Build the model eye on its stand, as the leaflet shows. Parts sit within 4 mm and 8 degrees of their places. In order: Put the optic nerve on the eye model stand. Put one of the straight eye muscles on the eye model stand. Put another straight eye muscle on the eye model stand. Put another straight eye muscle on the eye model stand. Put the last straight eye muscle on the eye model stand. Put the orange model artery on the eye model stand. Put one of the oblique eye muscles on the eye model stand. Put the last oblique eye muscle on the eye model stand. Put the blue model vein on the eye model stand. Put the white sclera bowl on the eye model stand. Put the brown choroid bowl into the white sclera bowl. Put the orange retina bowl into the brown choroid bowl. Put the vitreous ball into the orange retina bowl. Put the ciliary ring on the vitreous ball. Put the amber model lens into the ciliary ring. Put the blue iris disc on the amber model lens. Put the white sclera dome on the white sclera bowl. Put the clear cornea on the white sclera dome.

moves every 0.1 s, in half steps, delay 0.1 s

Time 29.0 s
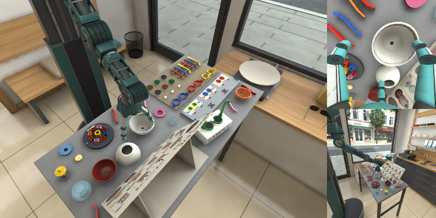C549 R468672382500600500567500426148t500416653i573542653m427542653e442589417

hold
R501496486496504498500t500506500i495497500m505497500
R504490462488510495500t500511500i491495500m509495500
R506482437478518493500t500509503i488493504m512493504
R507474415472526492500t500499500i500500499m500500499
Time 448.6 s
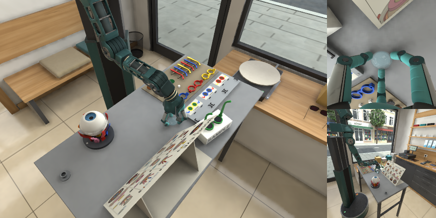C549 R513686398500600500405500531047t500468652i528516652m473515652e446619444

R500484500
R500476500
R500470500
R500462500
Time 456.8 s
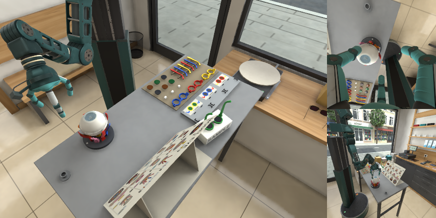C549 R406629370500600500443501582103t500440652i552530653m449530653e412616430

hold
hold
hold
hold
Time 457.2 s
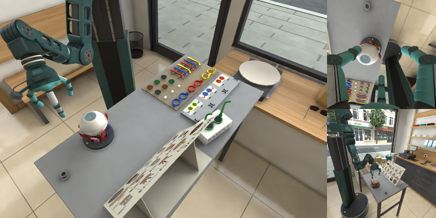C549 R406629370500600500443501582103t500440652i552530653m449530653e412616430

done
